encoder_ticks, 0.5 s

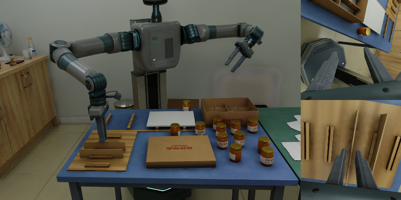R joints 96 68 -112 90 -87 74 -39, 574 -539 61, -1 0 -100, 86 -50 -1, 20. L joints 120 93 -119 126 -50 68 26, 385 323 224, -1 -72 -70, 0 -70 72, 58. Torso joints 675. Base. Camera 1588 -747 603, -86 38 -35, 42 91 -5
3141,2823,778,3071,1053,2892,1607,20,3419,3101,693,3484,1477,2822,2349,58,675,0,0,2048

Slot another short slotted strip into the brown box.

3111,2816,775,3060,1045,2859,1607,20,3419,3101,693,3485,1476,2822,2349,58,675,0,0,2048
